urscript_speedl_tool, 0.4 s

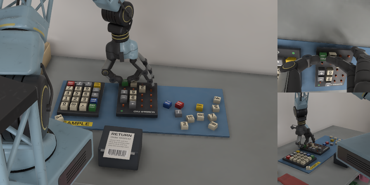R -23 951 1400, 10 99 0, 99 -10 2, 15, tips 0 -22 159, 30 95 176, 0 16 160, -30 95 176. Camera 998, 2 58 81, 100 -3 0

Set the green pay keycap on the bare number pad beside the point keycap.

speedl(in_tool([0.001, -0.001, 0.005, 0.00, 0.00, 0.00]), a=5)
rq_move(226)
set_thumb([0.000, -0.025, 0.013])
set_index([0.000, 0.000, 0.000])
set_middle([0.000, 0.040, 0.020])
set_ring([0.000, 0.000, 0.000])
